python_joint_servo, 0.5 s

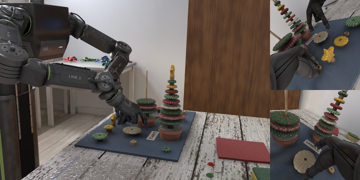R joints 56 50 -82 101 46 -38 59, 534 -137 61, -5 33 -94, 98 18 1, 81, tips 12 -8 104, 19 86 105, 5 86 105, -8 34 56, -18 33 51. L joints 60 28 -100 107 19 -58 83, 449 -15 23, -1 -13 -99, -94 34 -3, 10, tips 13 -27 105, 20 -51 105, 6 -48 106, -8 -34 55, -18 -33 50. Torso joints 743. Base. Camera 843 -1085 409, -29 93 -22, 95 30 1
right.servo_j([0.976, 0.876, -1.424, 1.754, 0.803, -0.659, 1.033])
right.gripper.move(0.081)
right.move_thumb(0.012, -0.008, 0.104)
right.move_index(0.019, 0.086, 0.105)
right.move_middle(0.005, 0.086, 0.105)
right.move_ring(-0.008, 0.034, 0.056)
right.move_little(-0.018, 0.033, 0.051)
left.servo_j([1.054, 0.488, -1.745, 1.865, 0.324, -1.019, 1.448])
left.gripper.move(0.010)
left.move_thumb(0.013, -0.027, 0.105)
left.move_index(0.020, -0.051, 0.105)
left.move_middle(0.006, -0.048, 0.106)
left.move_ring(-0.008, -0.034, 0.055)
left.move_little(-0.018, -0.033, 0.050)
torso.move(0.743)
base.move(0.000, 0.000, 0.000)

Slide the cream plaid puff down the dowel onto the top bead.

right.servo_j([0.976, 0.876, -1.424, 1.754, 0.802, -0.659, 1.033])
right.move_thumb(0.012, -0.009, 0.104)
right.move_middle(0.005, 0.087, 0.105)
right.move_ring(-0.008, 0.034, 0.055)
right.move_little(-0.018, 0.033, 0.050)
left.servo_j([1.081, 0.510, -1.733, 1.931, 0.352, -1.062, 1.445])
left.gripper.move(0.000)
left.move_thumb(0.014, -0.034, 0.103)
left.move_index(0.020, -0.049, 0.104)
left.move_middle(0.005, -0.045, 0.104)
left.move_ring(-0.008, -0.034, 0.052)
left.move_little(-0.017, -0.033, 0.048)
